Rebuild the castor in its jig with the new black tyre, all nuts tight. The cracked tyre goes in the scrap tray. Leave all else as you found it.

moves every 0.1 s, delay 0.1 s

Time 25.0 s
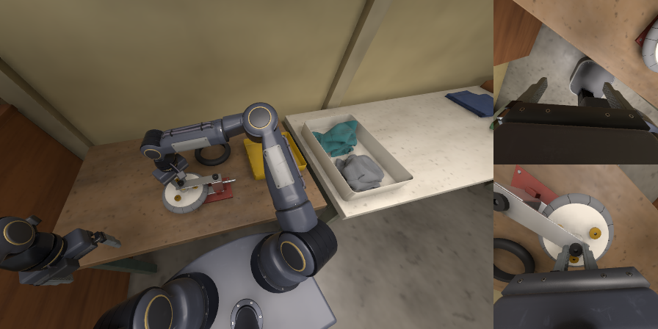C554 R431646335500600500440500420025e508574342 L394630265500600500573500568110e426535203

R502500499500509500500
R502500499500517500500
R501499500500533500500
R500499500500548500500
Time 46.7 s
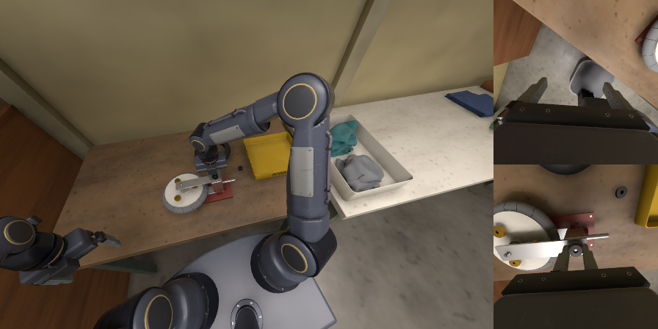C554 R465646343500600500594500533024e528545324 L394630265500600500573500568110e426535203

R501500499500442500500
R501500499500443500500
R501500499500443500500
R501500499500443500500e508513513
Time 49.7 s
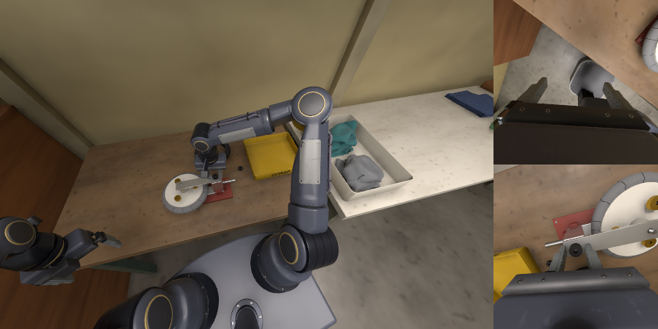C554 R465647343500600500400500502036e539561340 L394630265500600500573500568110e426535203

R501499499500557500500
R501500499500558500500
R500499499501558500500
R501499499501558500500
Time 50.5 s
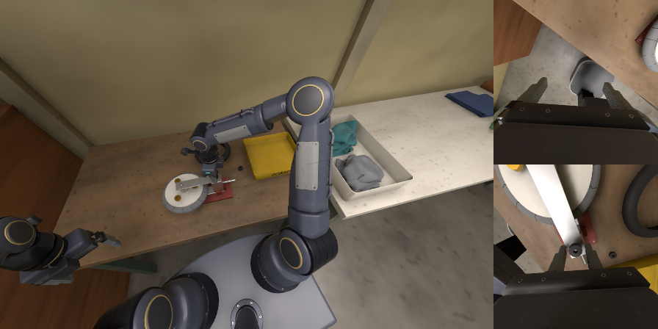C554 R465647343501600500523500597036e532550329 L394630265500600500573500568110e426535203

R501499499500558500500
R501499500501558500500e493492490
R501499499501557500500
R501500499500556500500
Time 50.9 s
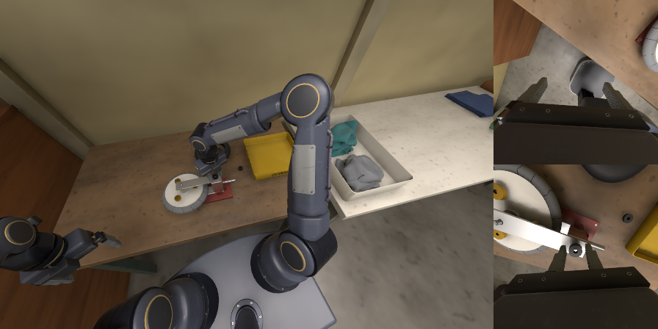C554 R465646343500600500583499556036e530546325 L394630265500600500573500568110e426535203

R500499499500557501500
R501499500500558501500
R501499499500557500500
R501500499500558500500
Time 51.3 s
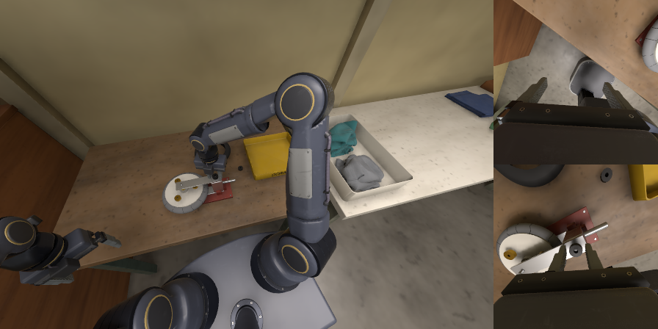C554 R466646343500600500594500466036e525542319 L394630265500600500573500568110e426535203

R500499500500557500500
R501499500500553500500e492496491
R501499499500535500500
hold
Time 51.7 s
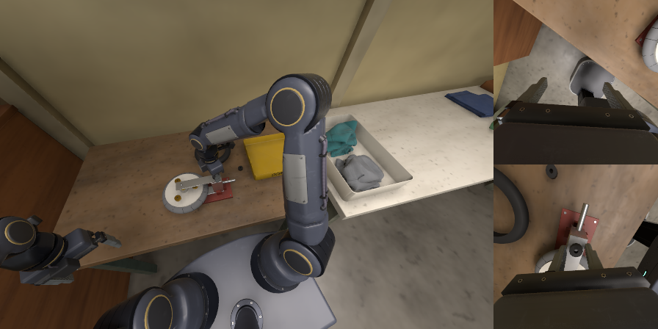C554 R465646343500600500543500410036e521540315 L394630265500600500573500568110e426535203

hold
hold
hold
R501500499501499500464
R501500499501497500500
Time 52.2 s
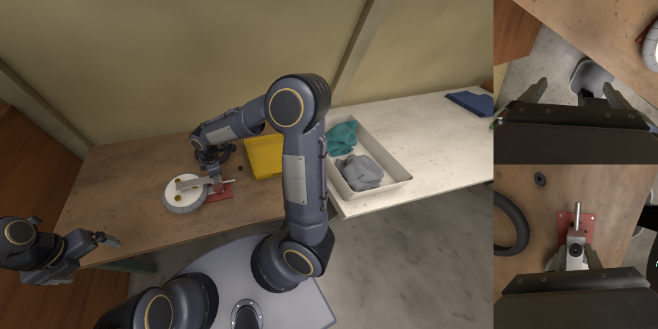C554 R465646343500600500539500408036e521540315 L394630265500600500573500568110e426535203

R501499500500492500500
R501499500500484500500
R501499500500467500500
R501500499500452500500
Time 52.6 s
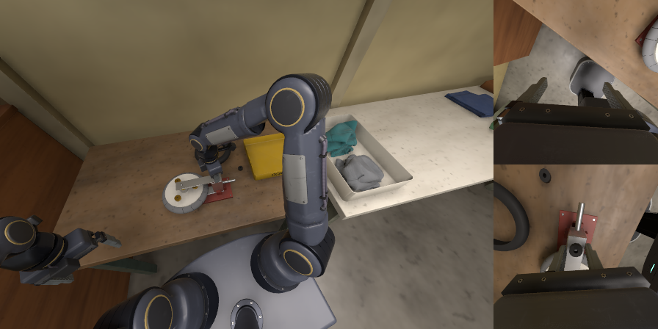C554 R465646343500600500555500417036e522541316 L394630265500600500573500568110e426535203

R501499499500445500500
R501499499500444500500
R501499499500442500500e512509514
R501500499500442500500
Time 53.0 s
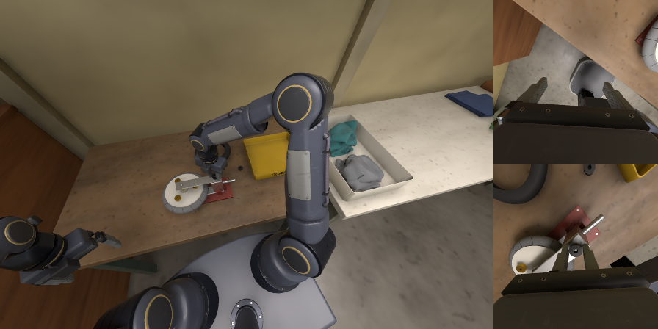C554 R465646343500600500598500482025e527544321 L394630265500600500573500568110e426535203

R501500499500443500500
R501500499500442500500
R501500499500441500500
R501500499500442500500
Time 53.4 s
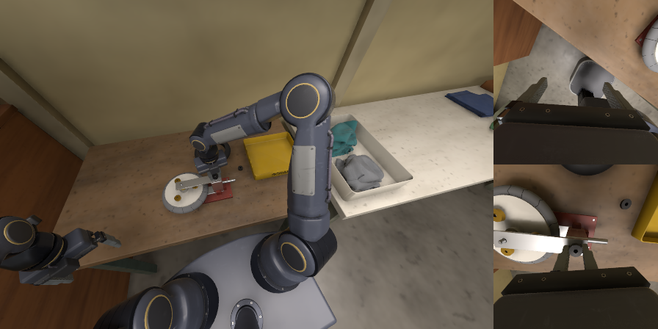C554 R465646343500600500580500561024e531547326 L394630265500600500573500568110e426535203

R501500499500443499500e508512514
R501500499500442499500
R501500499500442500500
R501500499500443500500
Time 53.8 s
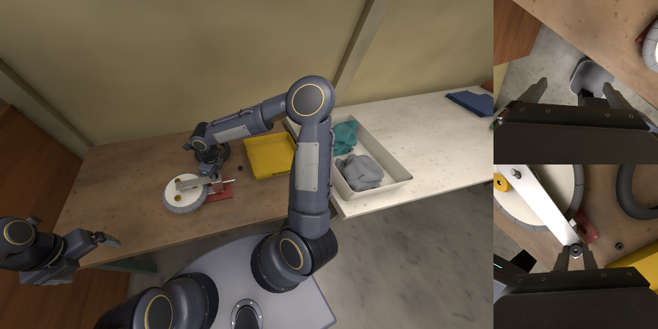C554 R465646343500600500518500598024e533550330 L394630265500600500573500568110e426535203

R501500499500442500500
R501500499500443500500
R501500499500443500500e507515514
R501500499500442500500
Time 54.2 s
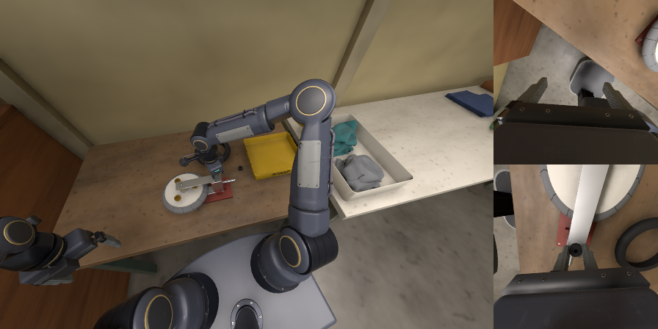C554 R465646343500600500432500573024e537556336 L394630265500600500573500568110e426535203

R501500499500442500500
R501500499500442500500
R501500499500443500500e505516511
R501500499500442500500
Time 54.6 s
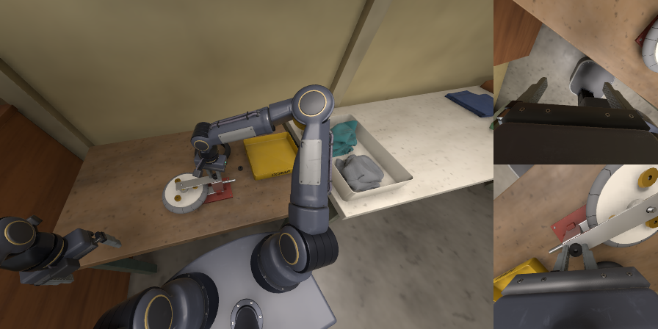C554 R465646343500600500400500508024e539561339 L394630265500600500573500568110e426535203

R501500499500442500500
R501500499500446500500
R501500499500465500500e502511507
R501500499500486500500
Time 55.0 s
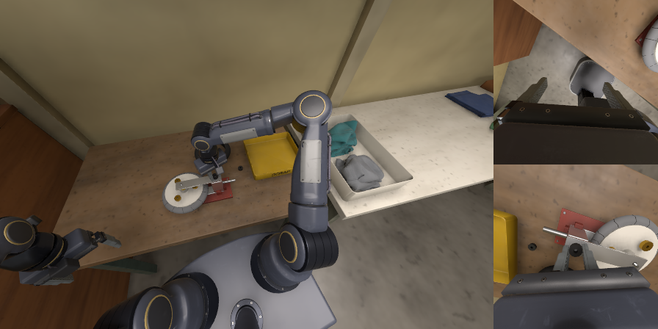C554 R465646343500600500426500433024e541567343 L394630265500600500573500568110e426535203

hold
hold
hold
R501500499500501500512
R501500499500503500500
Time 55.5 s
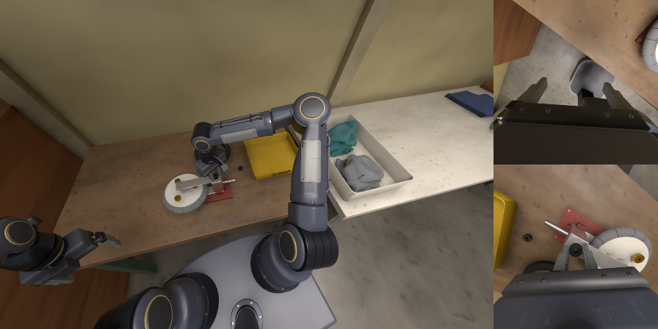C554 R465646343500600500434500424024e541568344 L394630265500600500573500568110e426535203

R501500499500509500500
R501500499500517500500
R501500499500533500500
R501499499500548500500
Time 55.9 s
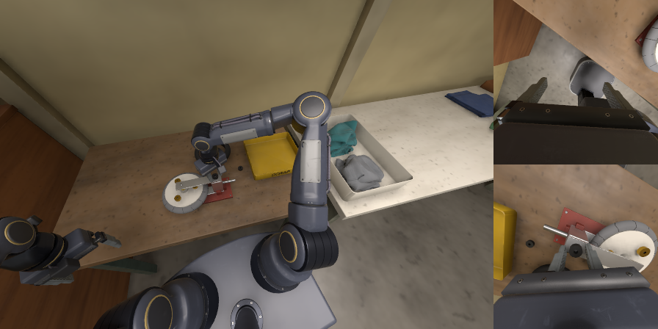C554 R465646343500600500422500438036e541567343 L394630265500600500573500568110e426535203

R500499499500556500500e496487492
R500499500500556500500
R501499500500558500500
R501499499501558500500
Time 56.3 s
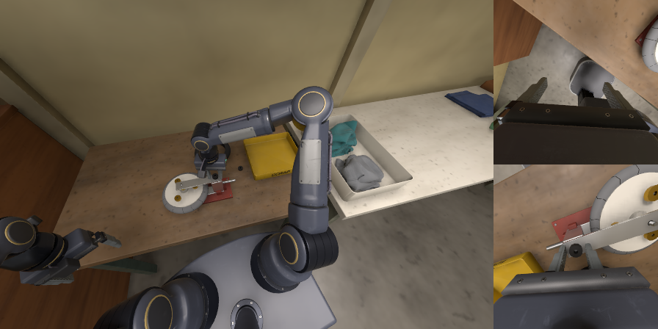C554 R465646343500600500403500523036e539560339 L394630265500600500573500568110e426535203

R501499499501558500500e494488490
R500499499500557500500
R501499500500557500500
R501499500500558500500
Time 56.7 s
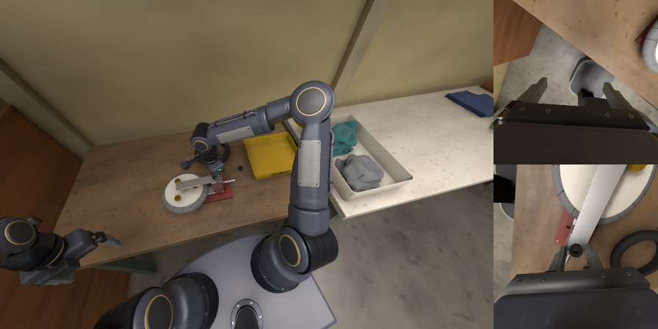C554 R465646343500600500452500588036e536554334 L394630265500600500573500568110e426535203

R501499499500557500500
R501499499500558500500
R500500499500557500500e493491490
R500500500500558500500
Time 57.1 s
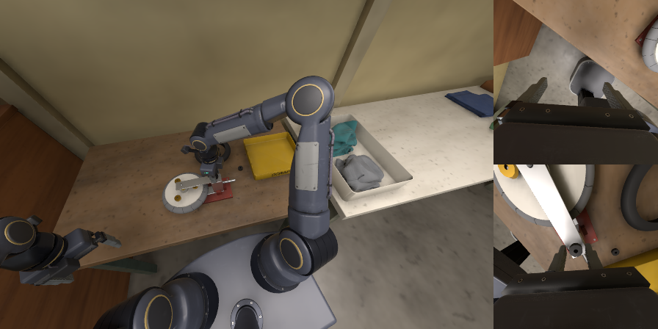C554 R466646343500600500524500597036e533550330 L394630265500600500573500568110e426535203

R501499500500557500500
R501499499500557500500
R501499499501558500500
R501499499501558500500e492492490
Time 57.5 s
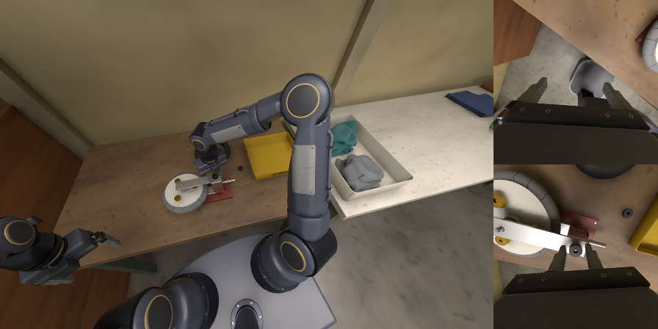C554 R465646343500600500588500547036e530546325 L394630265500600500573500568110e426535203

R501499499500557500500
R501500499500557501500
R500500500500556501500
R501499499500553500500
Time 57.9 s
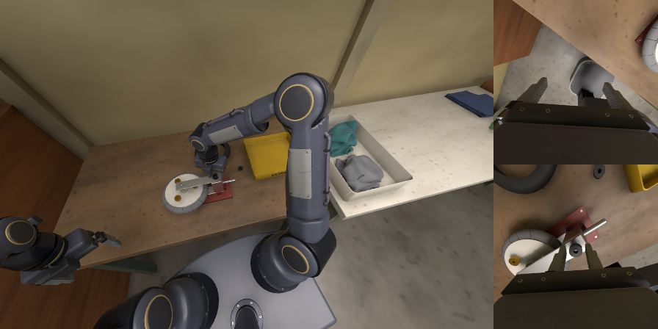C554 R465646343500600500594500466036e526543320 L394630265500600500573500568110e425534203

R501499499500535500500
hold
hold
hold
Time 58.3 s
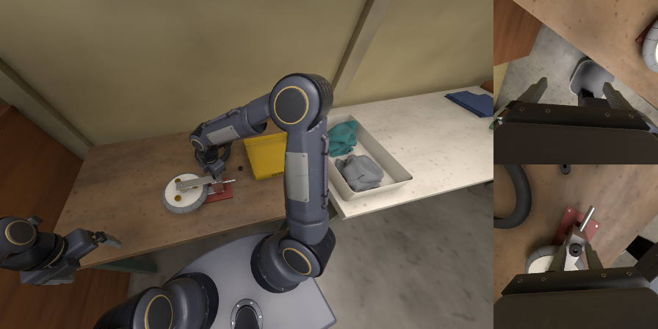C554 R465646343500600500573500432036e523541317 L394630265500600500573500568110e426534203

hold
R501499499500499500464
R501499500500497500500
R501499500500492500500
R501500499500484500500
R501500499500467500500
